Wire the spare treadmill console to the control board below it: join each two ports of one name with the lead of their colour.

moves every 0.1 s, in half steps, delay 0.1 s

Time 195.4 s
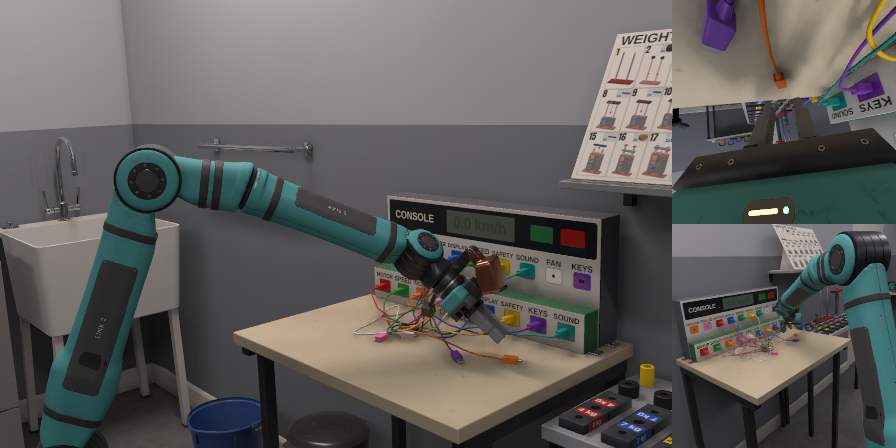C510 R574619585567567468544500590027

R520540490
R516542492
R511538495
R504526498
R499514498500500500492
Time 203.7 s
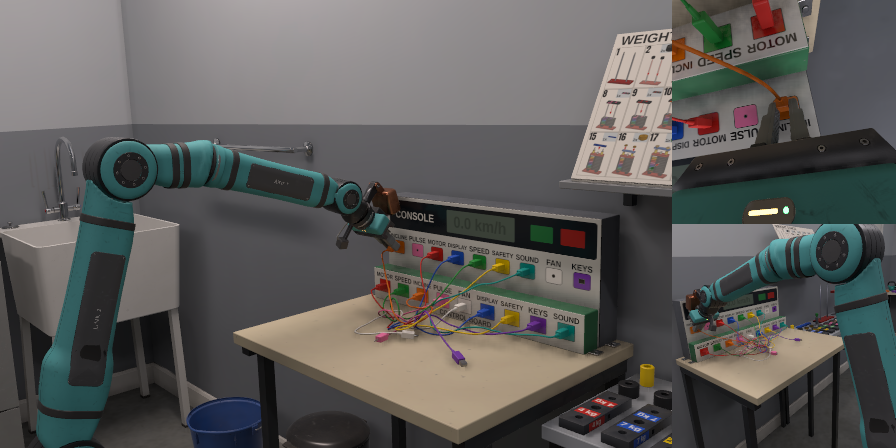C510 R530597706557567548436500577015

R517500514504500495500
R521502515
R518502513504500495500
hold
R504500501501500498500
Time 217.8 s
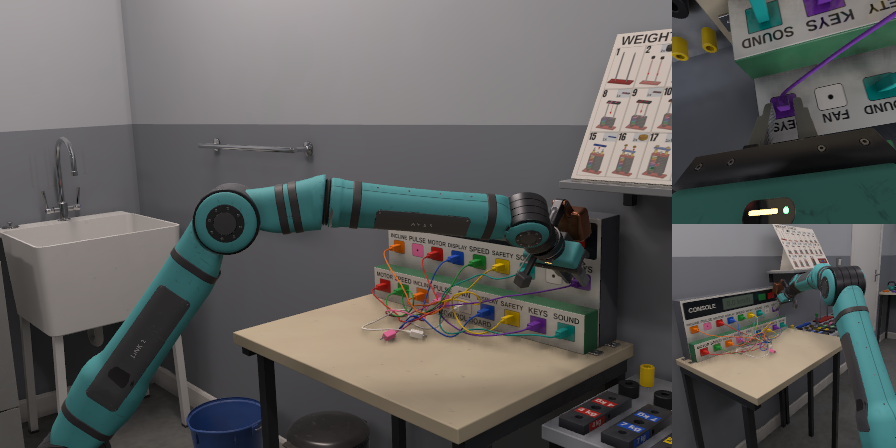C510 R616597604558565549436500577027

R480484486
R456474471
R433470459500504500500
R403474450500516500500
R383486450497528503500
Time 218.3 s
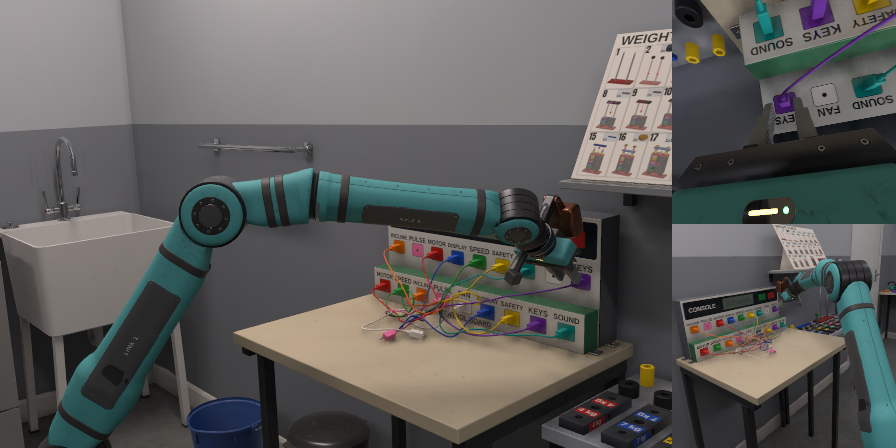C510 R609594599559565548437500577027

R371502464496540505500
R365516486494548508500
R372530516494550510500
R381536536494550511500
R396540548497548507500
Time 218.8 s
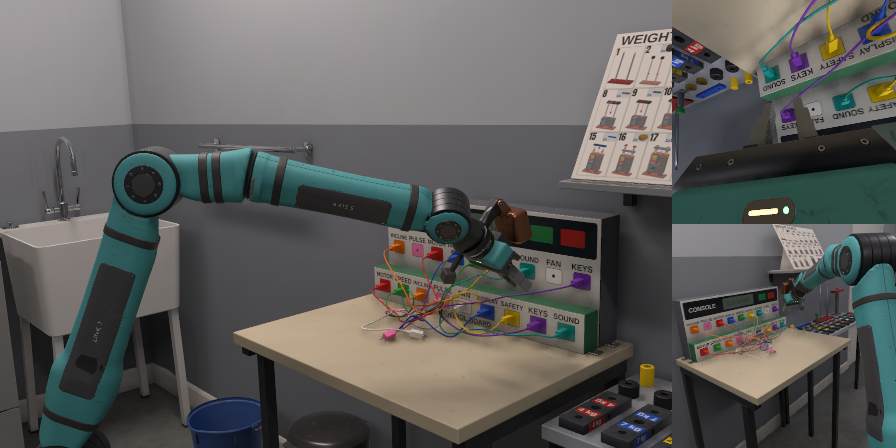C510 R583596595568569527463500593027

R407538552498544506500
R415534551499540502500
R422530549500538500500
R426528547500536498500
R427528547498536496500
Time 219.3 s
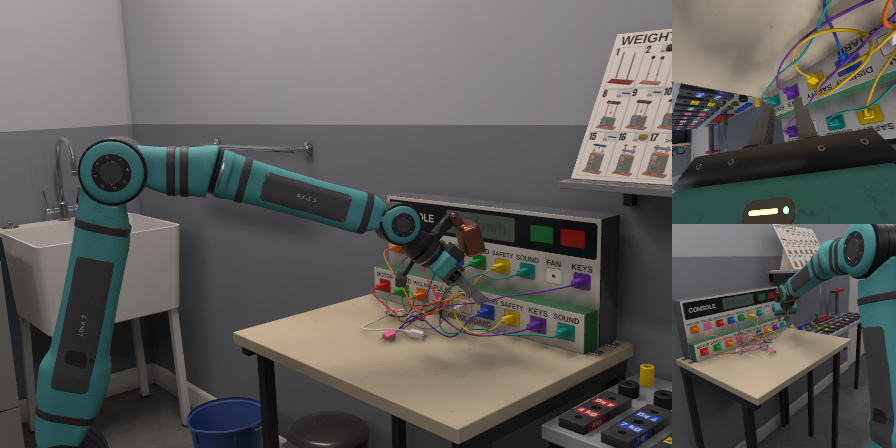C510 R564604605571570505493500600027

R426530547498536496500
R422532548500538494500
R413534553500540494500
R406536559499542494500
R405536559499534496500
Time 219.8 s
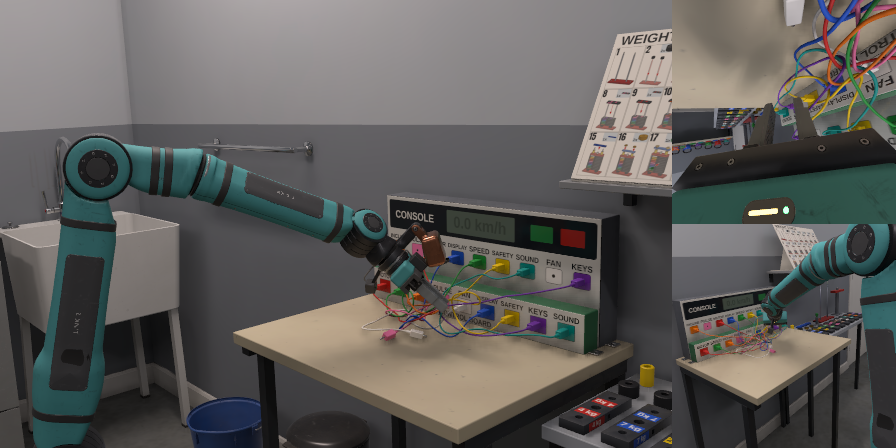C510 R547612615572568485520500598027

R412536555500526498500
R433526542
R453518530
hold
R489504506
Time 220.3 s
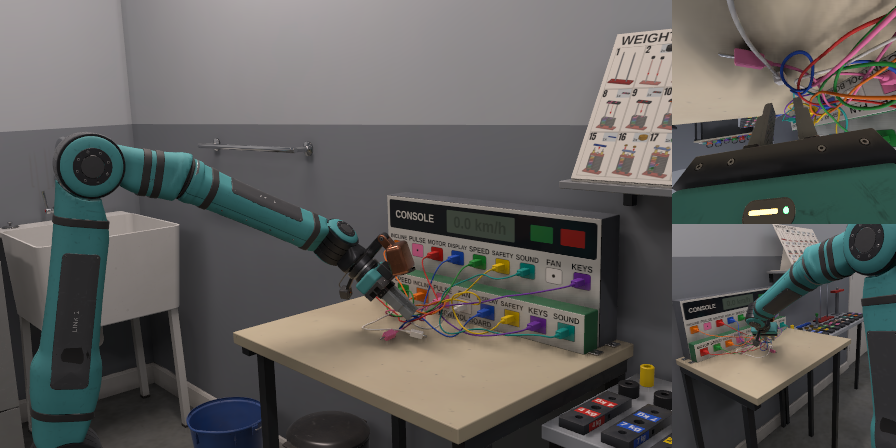C510 R533618625570567475534500594027

R496500501
hold
hold
R502500499501500502495
R507504495502498506500
R513512493505494515500
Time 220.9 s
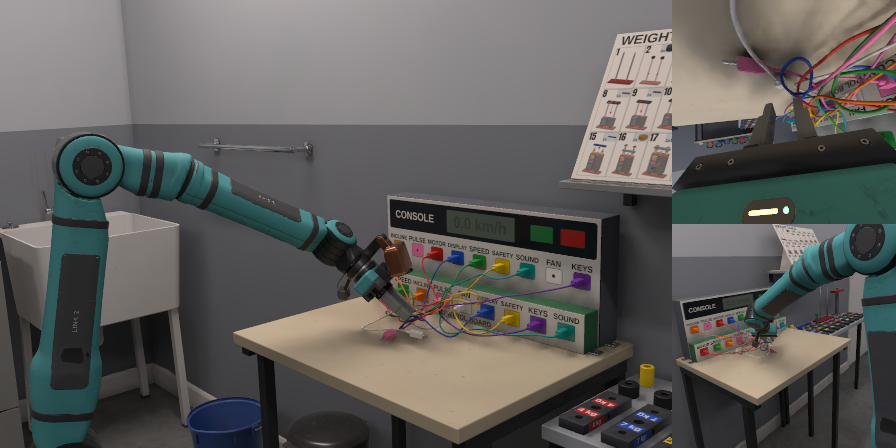C510 R532619626570567475534500594022

R514518493509488525500
R514526493510486530500
R513530496510486530500
R510530497506490521500
R506528498
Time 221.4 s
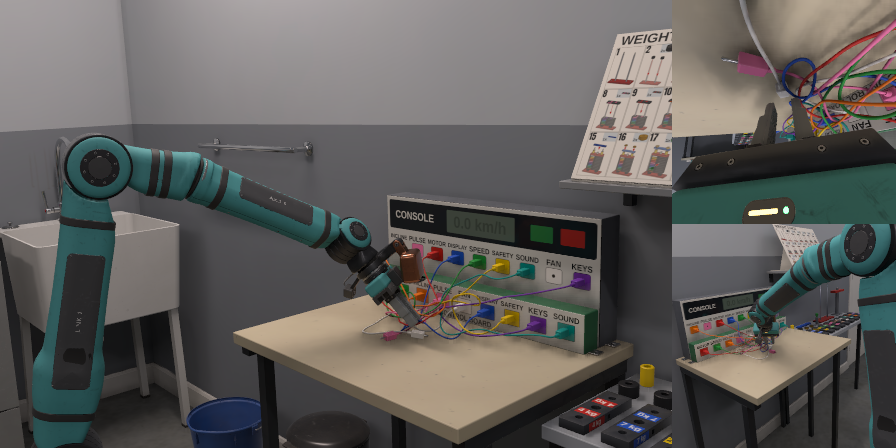C510 R535623625559579483527500596022

R501520498
R500512498
hold
R498502499
hold
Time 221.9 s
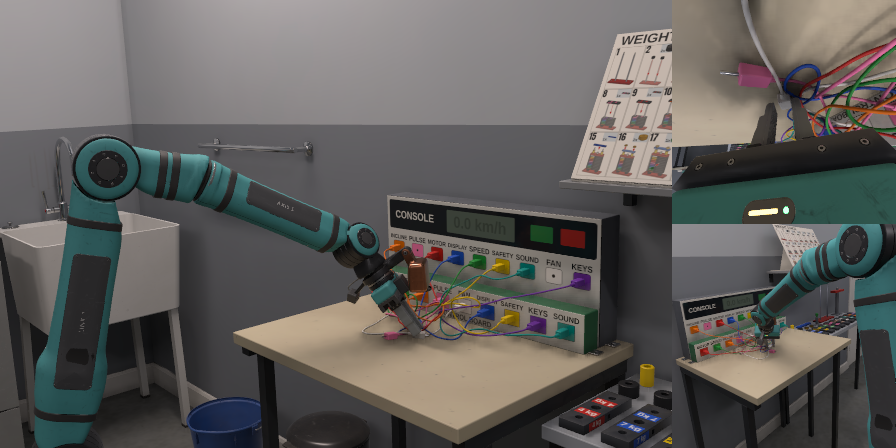C510 R536628624556582486525500597022

R498498499500500500478
hold
hold
hold
R498490499
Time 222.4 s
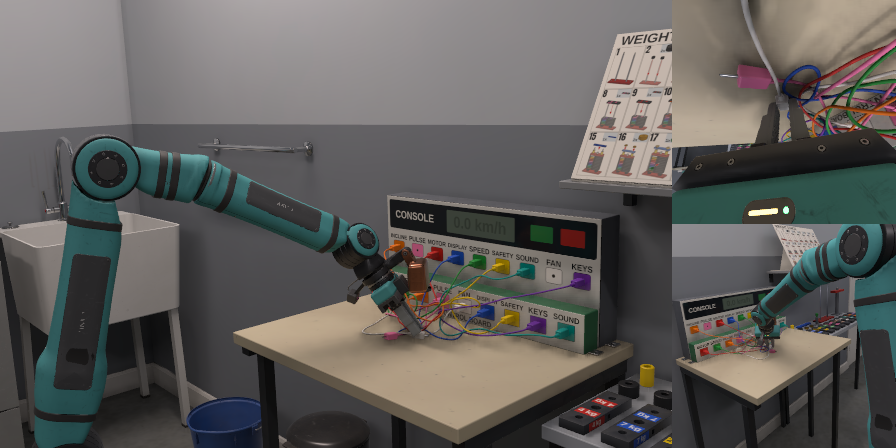C510 R536628624556582486525500597015

R498478499
R498462500
R500452500
R500456500
hold
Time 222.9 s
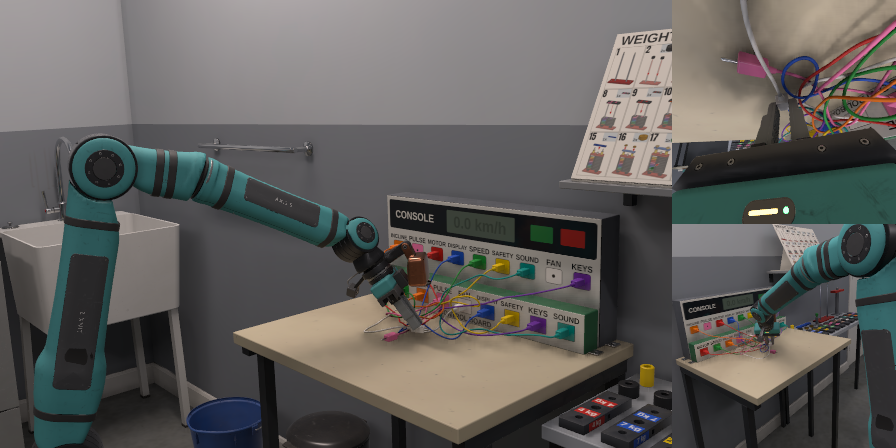C510 R536623624556582486525500597015

R498486499
hold
hold
hold
R504498491
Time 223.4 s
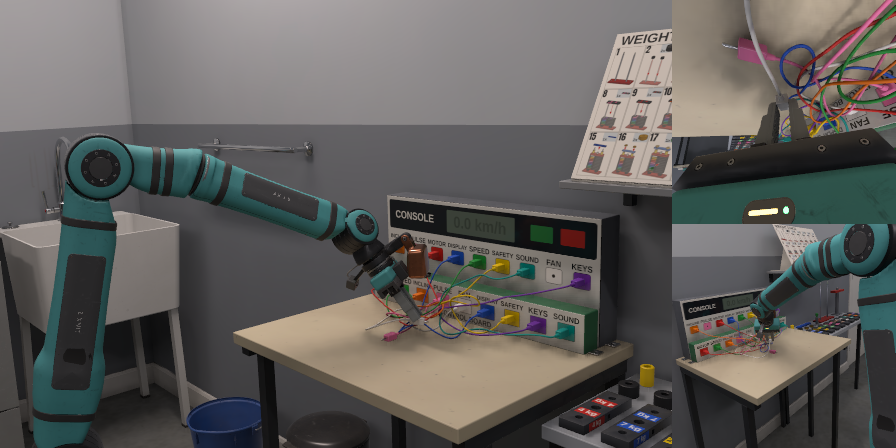C510 R536620624556582486525500597015

R509498479499504496500
R517504463497510488500
R521512453495516483500
R519526457495516483500
R512534471496512487500
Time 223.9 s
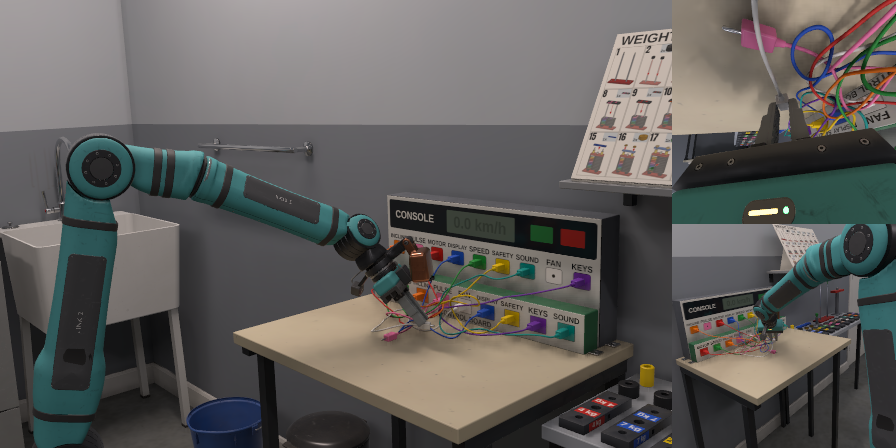C510 R539621618560578481530500595015

R506534485497508491500
R500528494
R499518498
R500510500500500500510
R500504500500500500503
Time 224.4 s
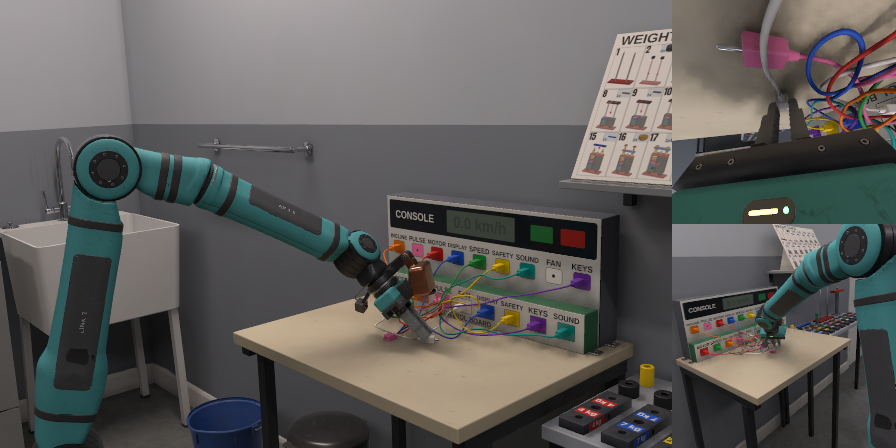C510 R540628615563574477535500594015

hold
R499500498498500494500
R501500497496500489500
R503502497494500485500
R503502497494500485500
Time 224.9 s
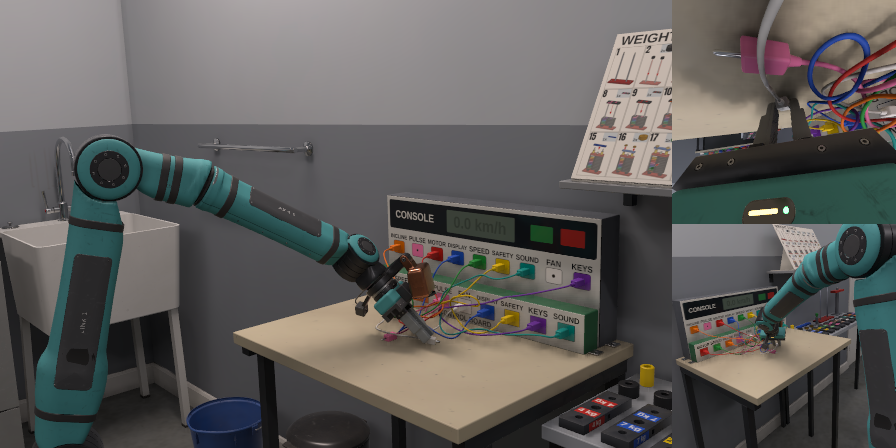C510 R541629615565572476535500594018

R502500499496500489500
hold
hold
R499498498499500498482
hold
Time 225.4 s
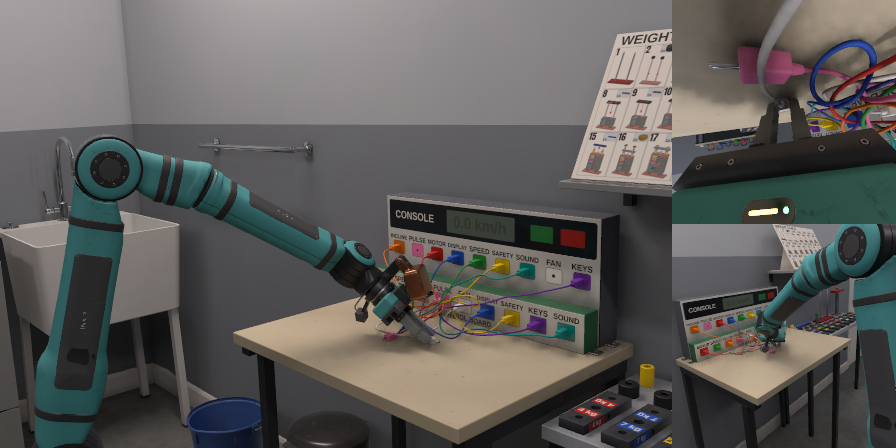C510 R541629615569567474535500594018

hold
R498498501
R498496501
R498484501
R498470501
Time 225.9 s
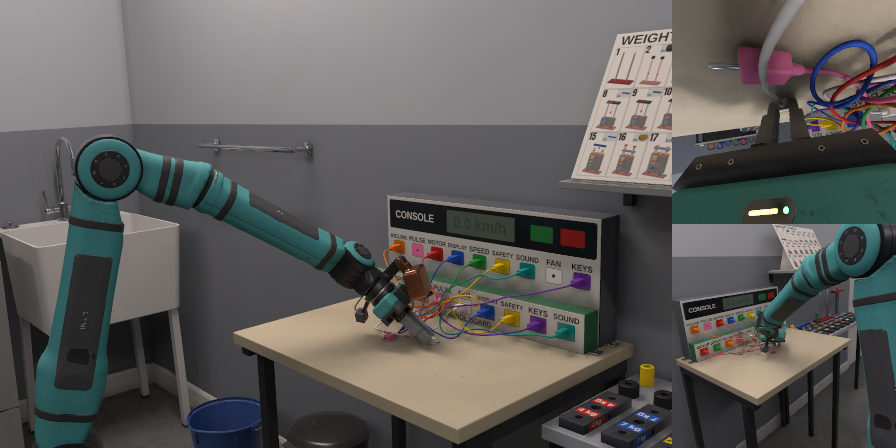C510 R541629615570567474535500594015

R497456499
R497452499
R497462499
hold
hold
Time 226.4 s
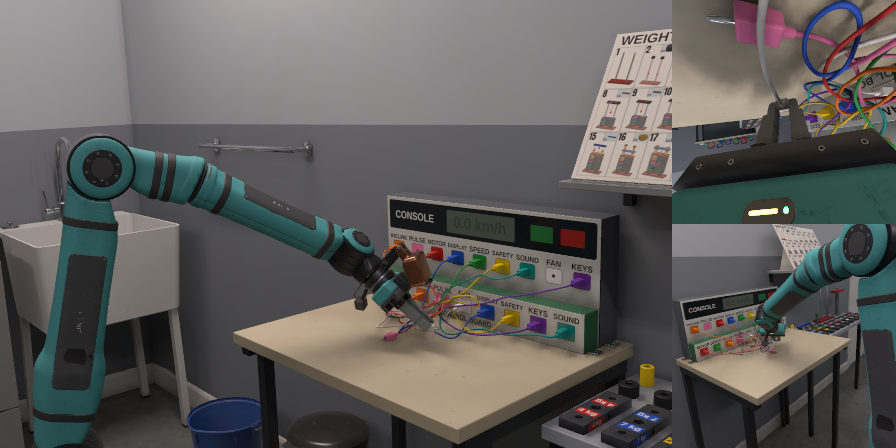C510 R541621615570567474535500594015

R500496500
hold
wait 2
R504492492
R511484483500498500500
R525470469500492500500
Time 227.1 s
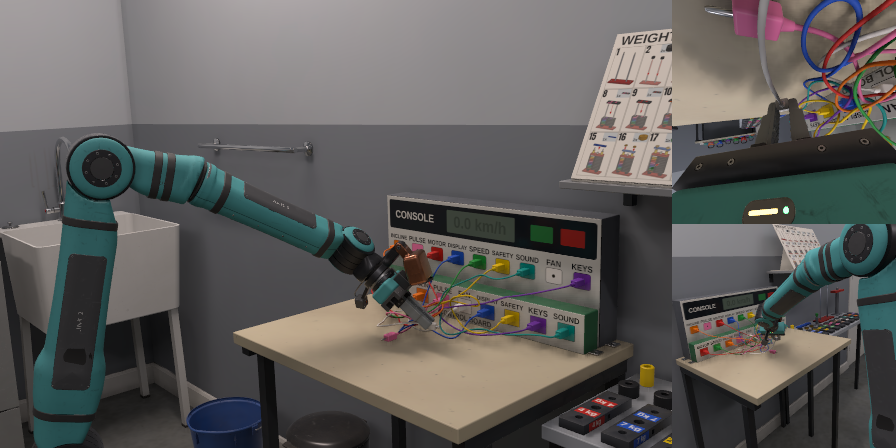C510 R542621614570567474535500594015

R535456457499484498500
R548446449499474498500
R552442447500464500500
R553448452500460500500
R550452460500460500500
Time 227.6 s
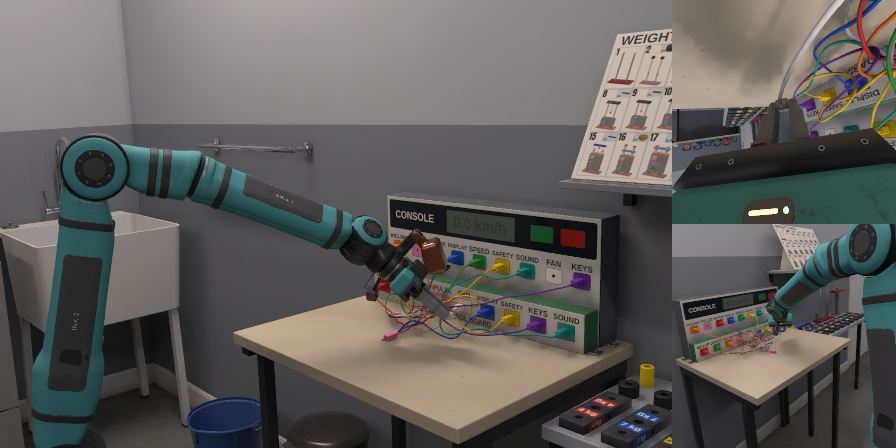C510 R551612605573567486519500598015

R547458468500464500500
R545460473500466500500
R547464478500468498500
R548466482500468496500
R553468486500466496500
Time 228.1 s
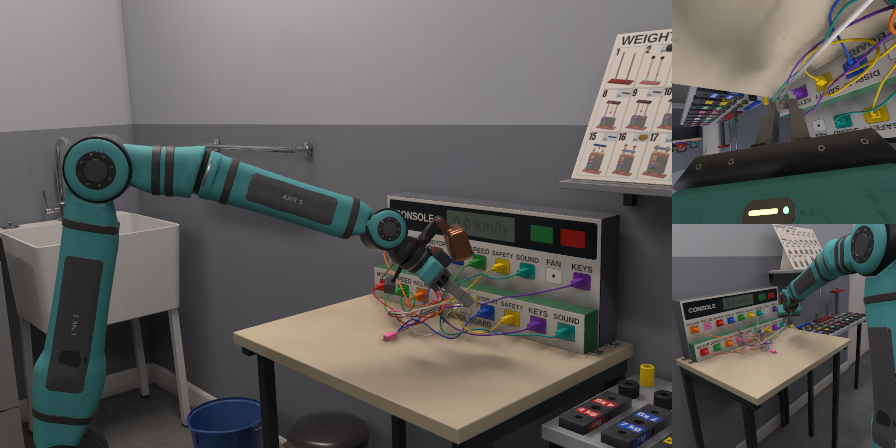C510 R561604599574568505494500600015

R559470491501464494500
R566474501503462492500
R574478508504460489500
R580480518505456487500
R588480525507452483500
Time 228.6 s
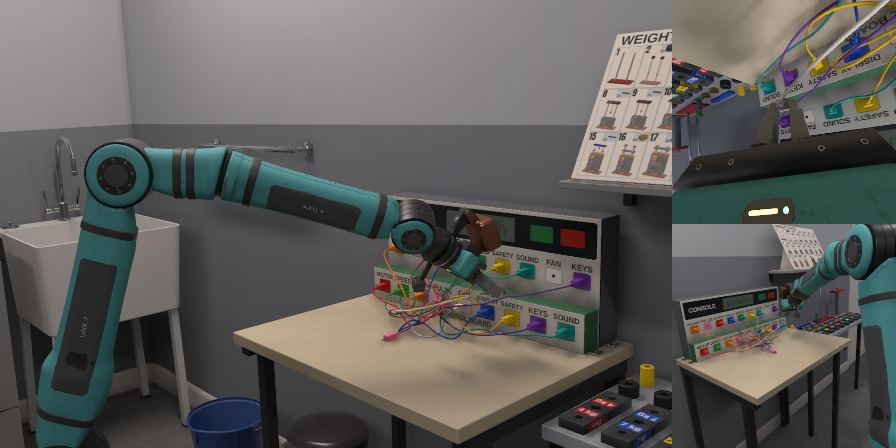C510 R575599598572564525468500595015

R596484541508450484500
R599488553508450484500
R588494560507458488500
R573496560505472492500
R553498550502484497500
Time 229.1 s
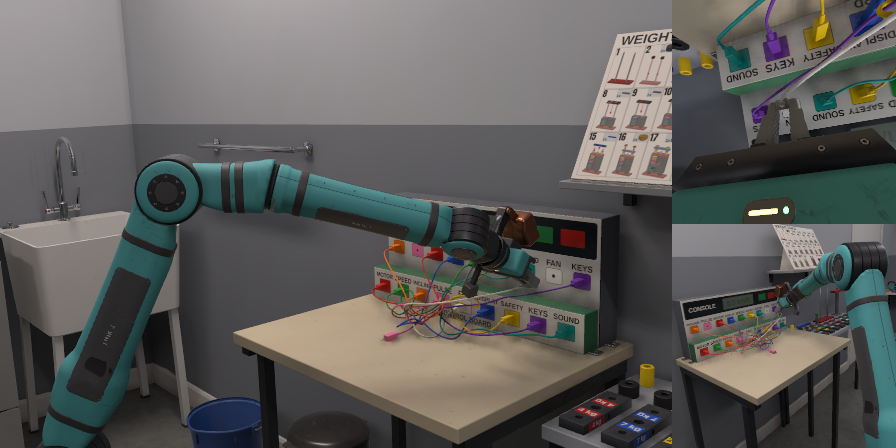C510 R595597607565556551438500579015

R537496537
R523498525
R514498515
hold
hold
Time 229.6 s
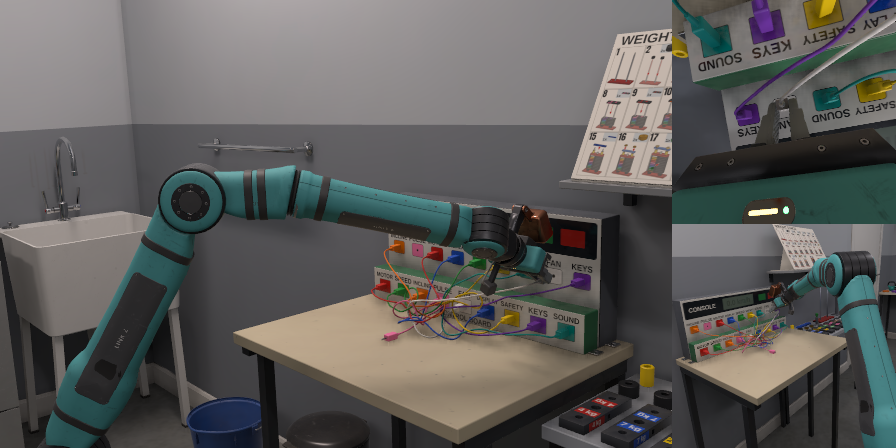C510 R602598614563555555435500576015

hold
hold
R502496507497500503500
R508496512495502506500
R511496515
R512496513
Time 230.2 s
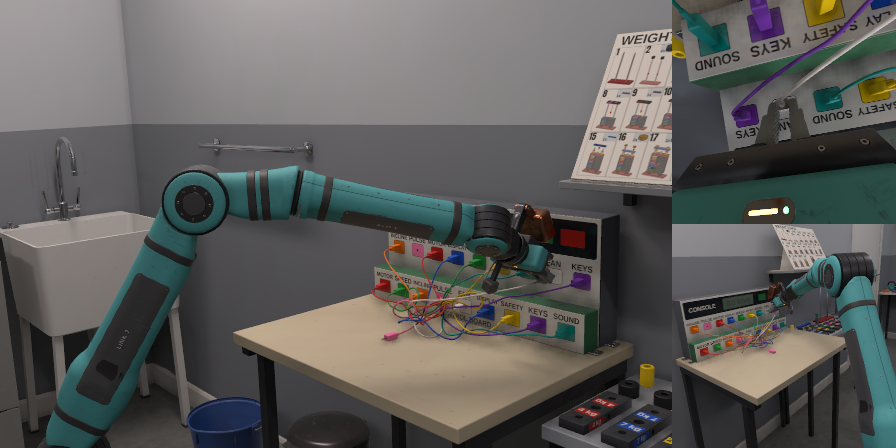C510 R603598615562557553435500576015

R512494513
R514496514
R515498516501500498500
R517502517503500497500
R515502516502500494500
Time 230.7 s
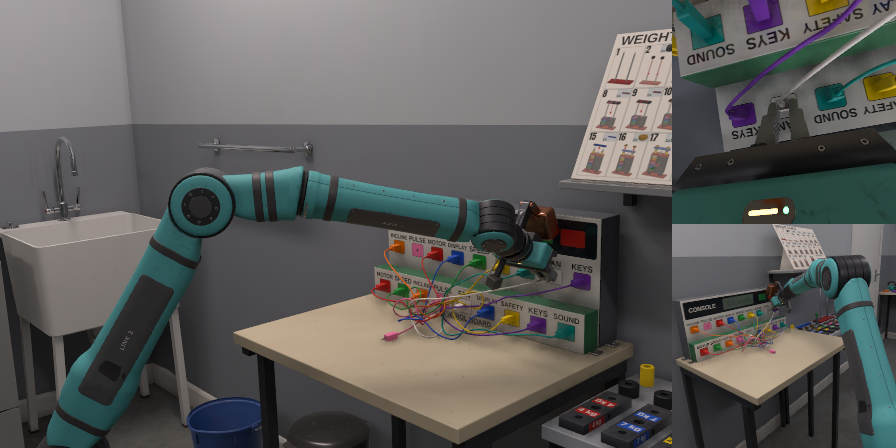C510 R605597617562558553435500576015

hold
R503500505500500497500
R496498499500500500500
hold
R496498499
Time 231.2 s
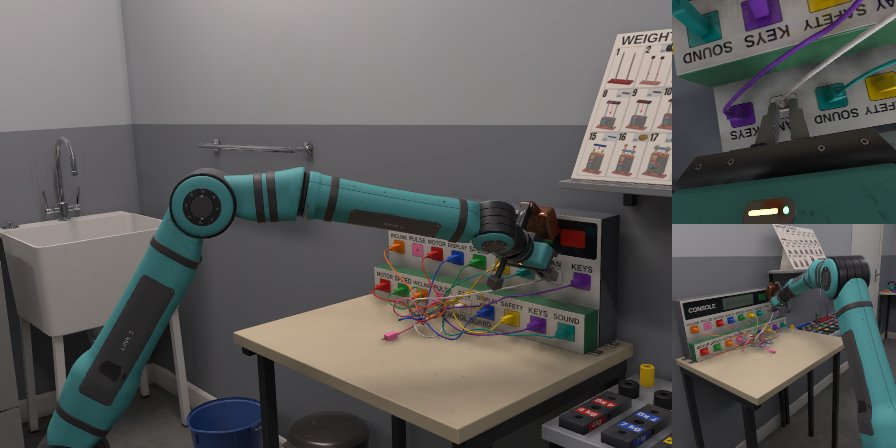C510 R606597617562558553435500576015

hold
hold
R496498502499498502512
hold
hold
hold
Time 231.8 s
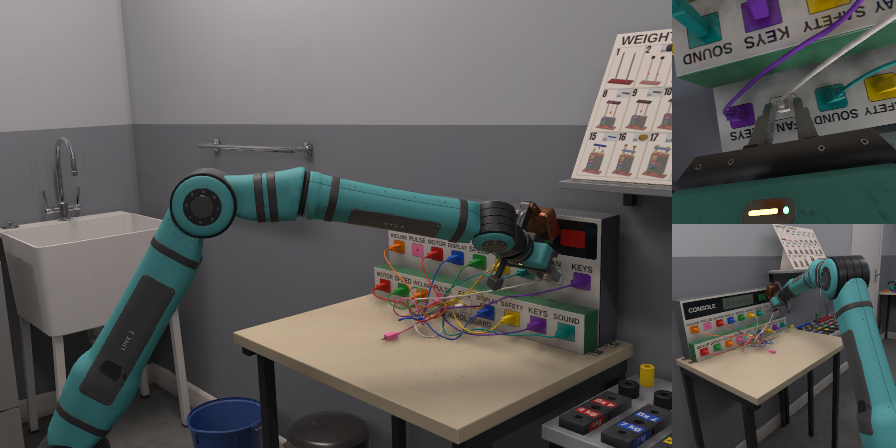C510 R606598617562558553435500576027

R494492498
R490486494
R477474483500504500500
R462460470500508500500
R448458456497520503500
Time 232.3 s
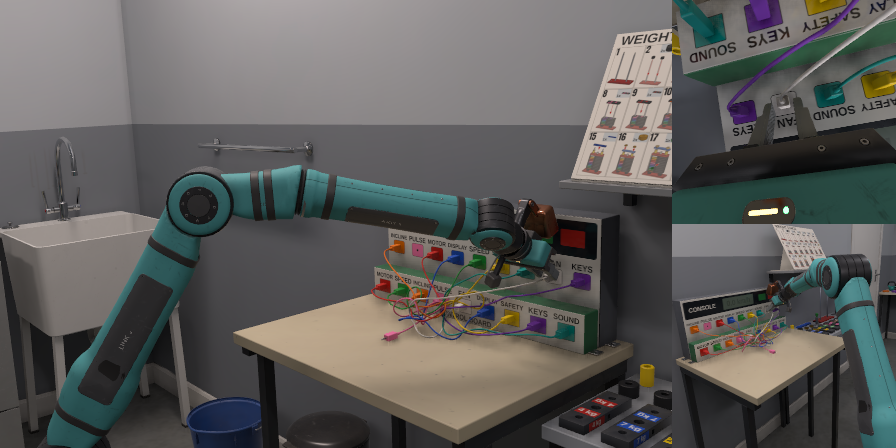C510 R604596615562558552436500577027

R438466443495534506500
R439484442491548511500
R446494448491554513500
R454498456492554514500
R460500463493554514500
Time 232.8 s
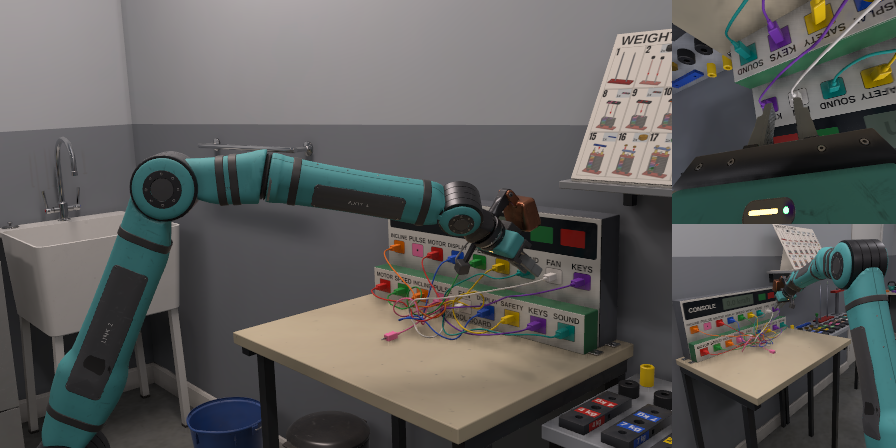C510 R592591604570564531459500591027

R459502468495554517500
R456502474497554518500
R451504481497558520500
R449504486497560520500
R444502494501564522500
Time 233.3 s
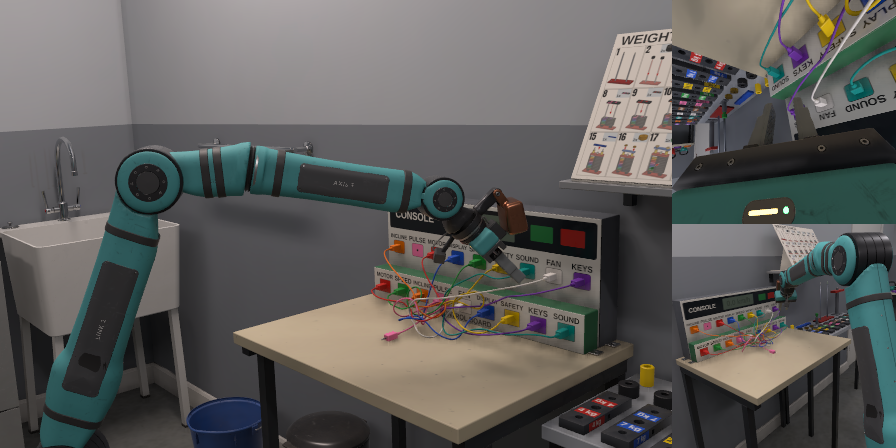C510 R584592598567574502498499600027

R442504499502566522500
R440506505504568522500
R441508510507568523500
R441508519509568520500
R442508523511568519500
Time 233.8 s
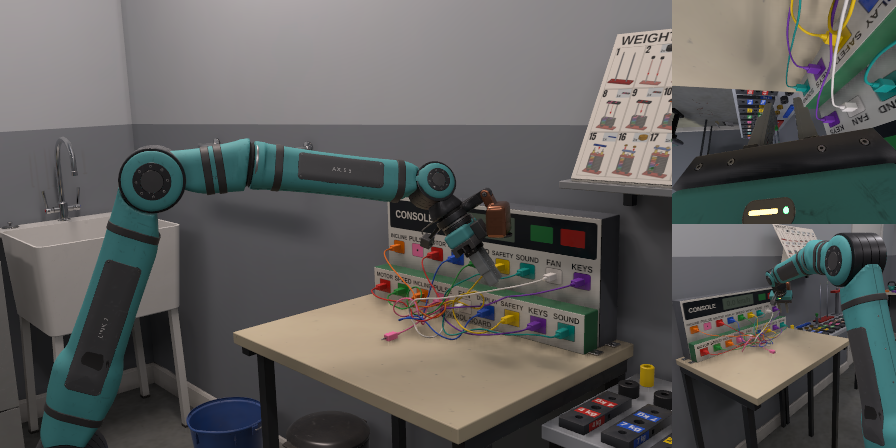C510 R572594599550584477544499590027

R441510526510568517500
R443512527511570516500
R444514529512570514500
R444516529512570511500
R444516530511570509500
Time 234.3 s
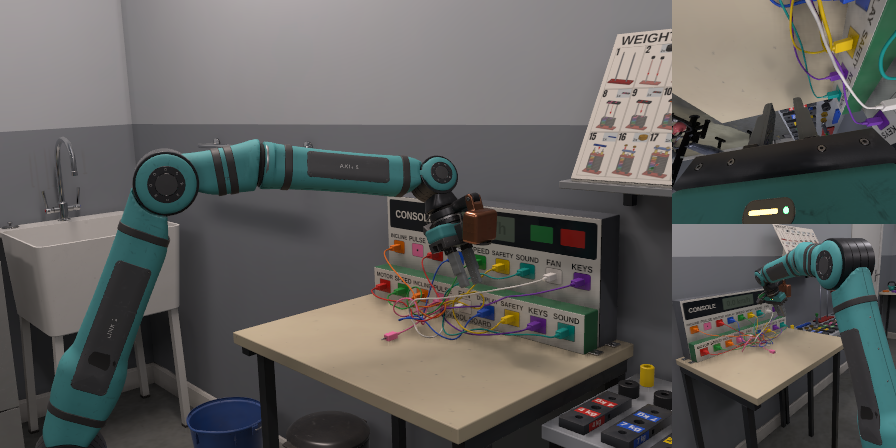C510 R560597604525590465582499557027

R446520530512570507500
R447522532511572505500
R448524532509572503500
R447524532508572502500
R447524531508570501500
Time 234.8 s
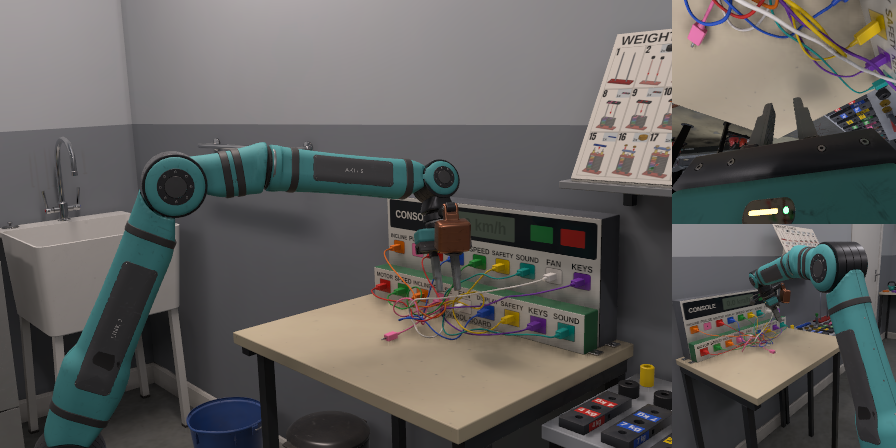C510 R550602610504593464600499509027

R449526530508570500500
R452526531508570499500
R452528530508570499500
R453528532508570498500
R450532532509570496500
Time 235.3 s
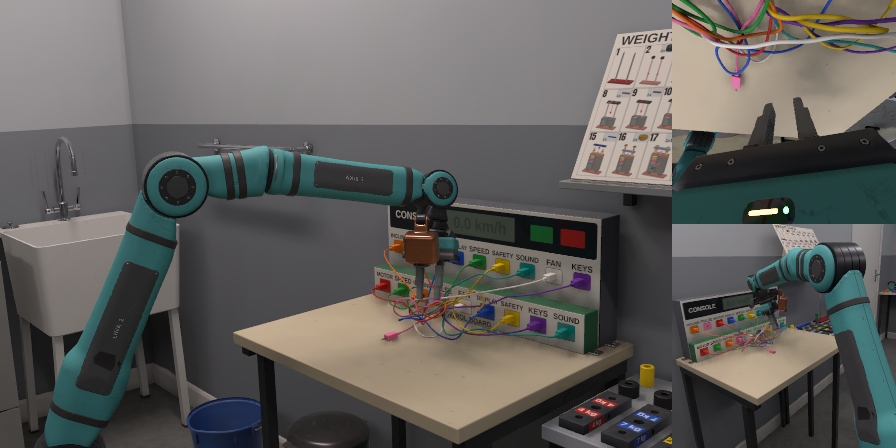C510 R540608616488595472591499459027

R447536537509570495500
R444540539508564495500
R442542540508552494500
R447540535507536496500
R458530527504522498500
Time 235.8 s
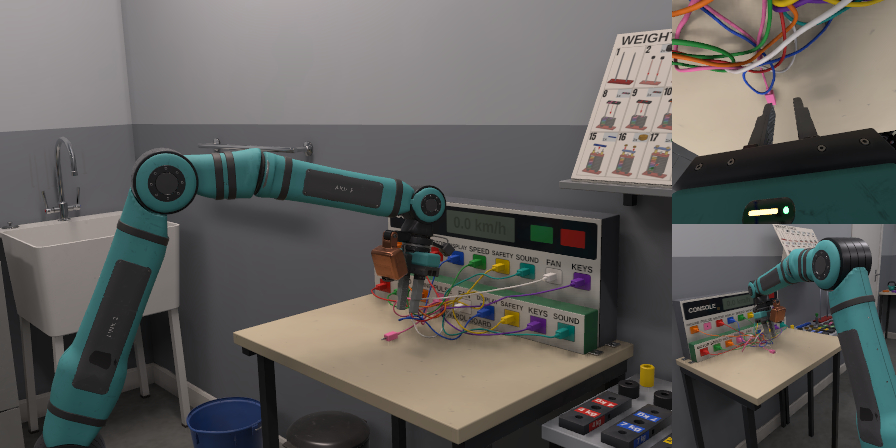C510 R529616624482597484563499423027

R474518517
hold
R495502504
hold
R497498500
hold
